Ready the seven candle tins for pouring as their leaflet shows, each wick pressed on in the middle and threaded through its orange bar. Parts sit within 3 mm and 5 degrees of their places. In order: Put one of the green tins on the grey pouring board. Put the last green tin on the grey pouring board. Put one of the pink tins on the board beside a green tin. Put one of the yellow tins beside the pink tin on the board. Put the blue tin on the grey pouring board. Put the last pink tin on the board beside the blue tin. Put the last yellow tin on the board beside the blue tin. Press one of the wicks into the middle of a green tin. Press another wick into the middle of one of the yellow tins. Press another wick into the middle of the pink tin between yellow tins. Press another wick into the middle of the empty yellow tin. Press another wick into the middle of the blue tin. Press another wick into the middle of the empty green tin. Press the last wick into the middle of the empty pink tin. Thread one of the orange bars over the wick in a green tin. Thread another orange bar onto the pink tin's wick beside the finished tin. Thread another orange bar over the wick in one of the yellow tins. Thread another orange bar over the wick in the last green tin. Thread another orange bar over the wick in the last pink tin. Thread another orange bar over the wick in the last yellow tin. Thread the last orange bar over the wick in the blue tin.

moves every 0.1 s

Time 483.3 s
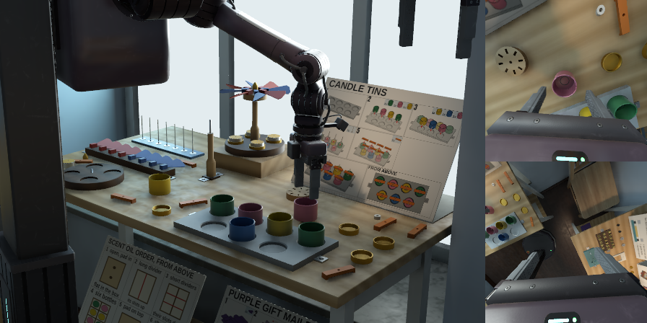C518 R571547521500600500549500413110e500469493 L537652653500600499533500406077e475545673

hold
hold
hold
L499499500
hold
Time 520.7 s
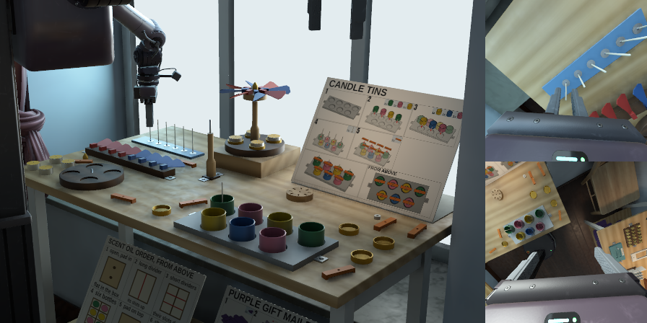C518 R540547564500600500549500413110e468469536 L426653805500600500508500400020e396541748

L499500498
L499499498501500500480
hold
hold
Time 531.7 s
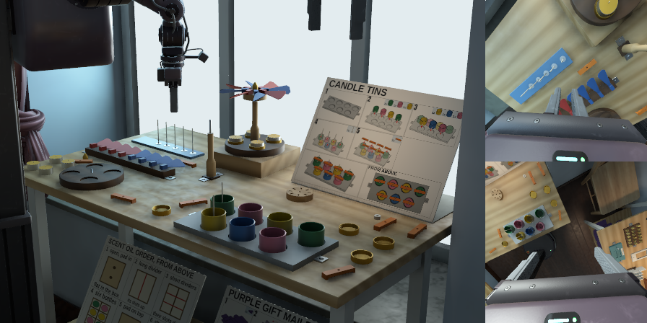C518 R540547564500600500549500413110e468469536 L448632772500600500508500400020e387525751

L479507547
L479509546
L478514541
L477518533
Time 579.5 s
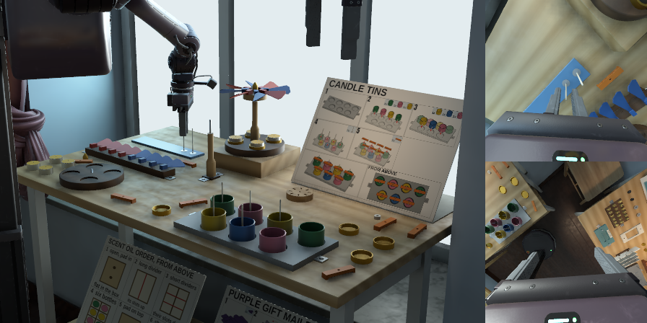C518 R533547519500600500533500406110e458469504 L454653780500600500494500400020e418540727

hold
L499499499
L499499499500500500480
hold
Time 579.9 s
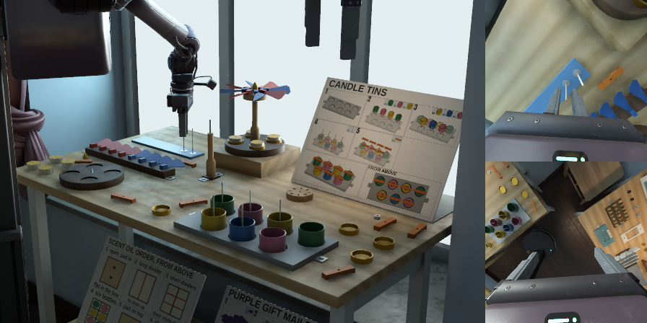C518 R533547519500600500533500406110e458469504 L454653780500600500494500400020e419541727

hold
hold
hold
hold
hold
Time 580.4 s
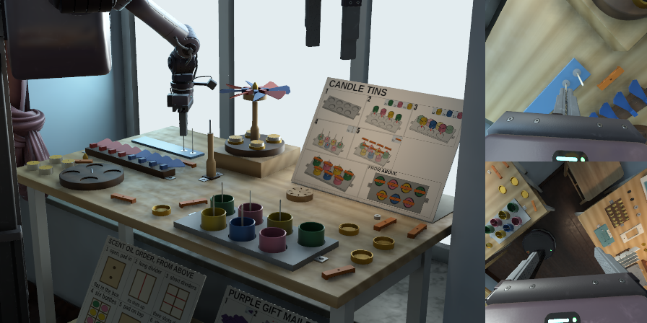C518 R533547519500600500533500406110e458469504 L454653780500600500494500400002e419541727

hold
L499489499
L499477498
L500464498
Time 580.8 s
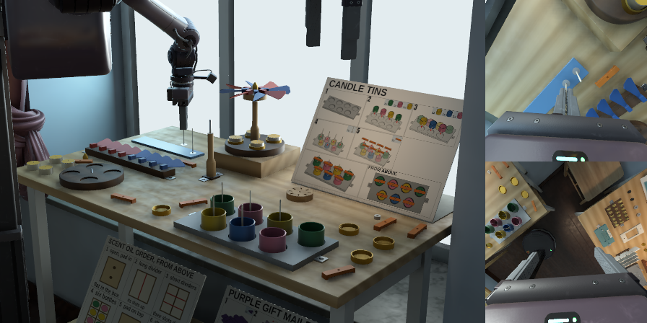C518 R533547519500600500533500406110e458469504 L454647780500600500494500400002e416537728

L501455498
L503450497
L505449495
L509449493
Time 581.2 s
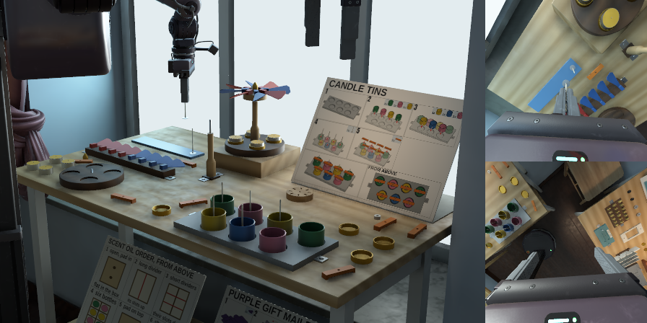C518 R533547519500600500533500406110e458469504 L457625779500600500494500400002e408526731

L512450492
L516452490
L520454488
L526458484
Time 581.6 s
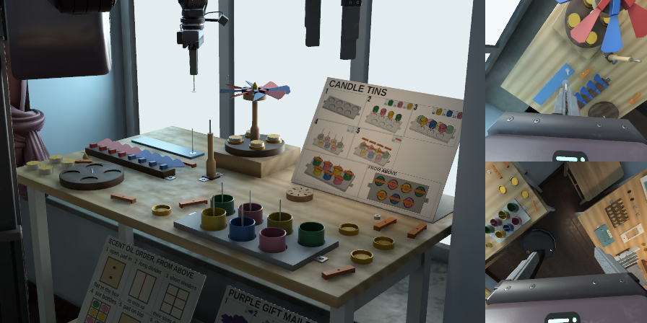C518 R533547519500600500533500406110e458469504 L465604774500600500494500400002e407519731

L530463481
L534470477e525482493
L536476474e528480491
L537483470
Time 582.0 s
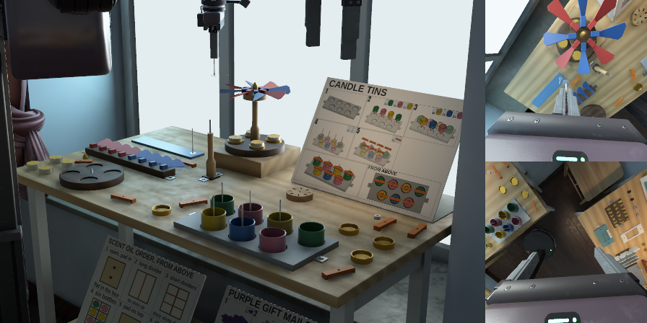C518 R533547519500600500533500406110e458469504 L481592764500600500494500400002e416511728

L536489465e526490490
L532494461e521492491
L525496457e515494493
L514500453e506494496
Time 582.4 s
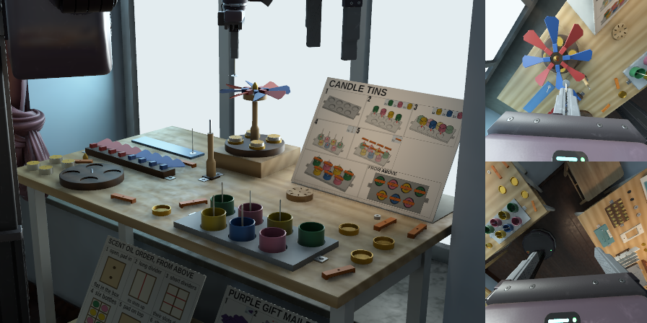C518 R533547519500600500533500406110e458468504 L494590747500600500494500400002e424508725

L504503451e498494499
L494507451e492497502
L487513452
L485520455
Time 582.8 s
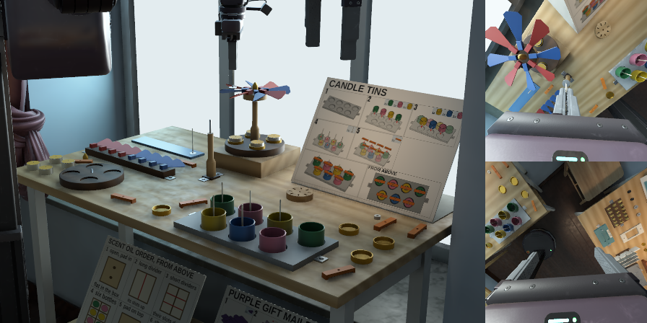C518 R533547518500600500533500406110e458469504 L492594725500600500494500400002e421506726

L486526459
L491532463
L495537467
L497541470
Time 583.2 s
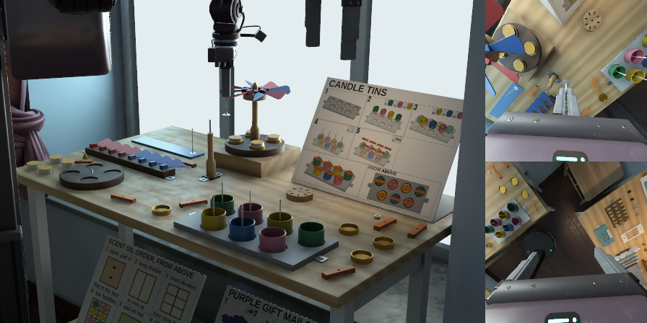C518 R533547519500600500533500406110e458469504 L489610709499600500494500400002e422512727

L498542471500500499500
L497542471
L496541473
L494538474
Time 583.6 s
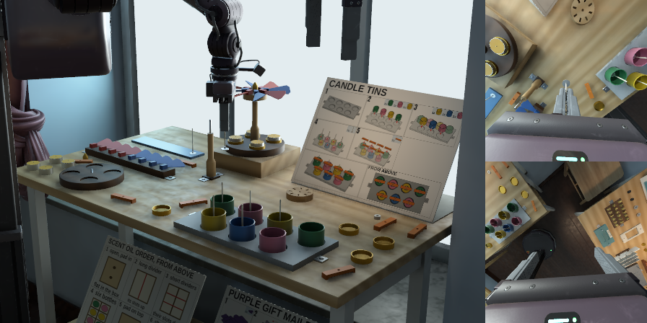C518 R533547519500600500533500406110e458469504 L488629696500600500494500400002e430520725

L494534475
L494525480
L495516487
L497507494
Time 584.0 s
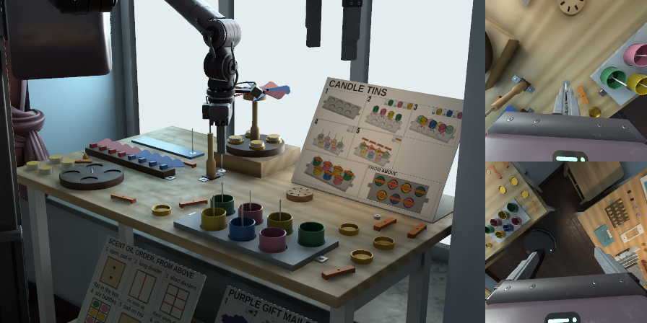C518 R533547518500600500533500406110e458469504 L486638689500600500494500400002e435526722

L498502499
hold
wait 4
L498499501
hold
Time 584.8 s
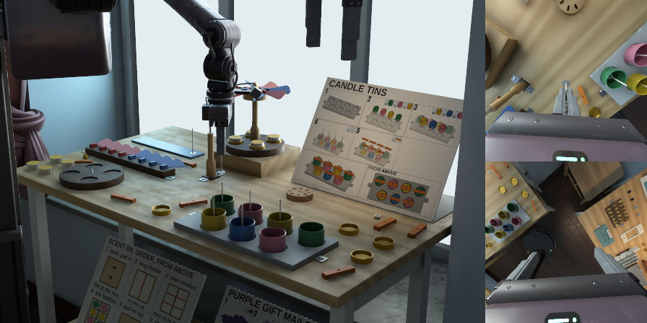C518 R533547518500600500533500406110e458469504 L486639689500600500494500400002e435527722

L498500501
L499500501
hold
B503497502
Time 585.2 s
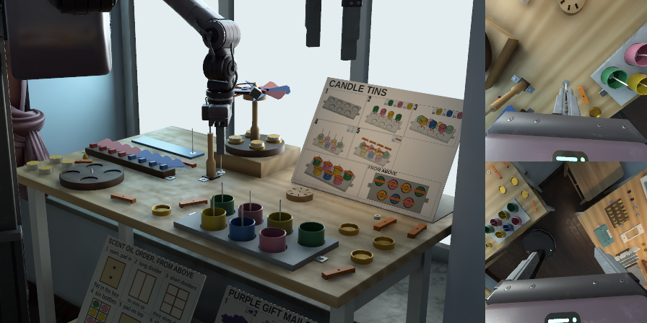C518 R533547519500600500533500406110e458469504 L486639689500600500494500400002e435527722

B511489509
B521478519
B531469528
B537464533
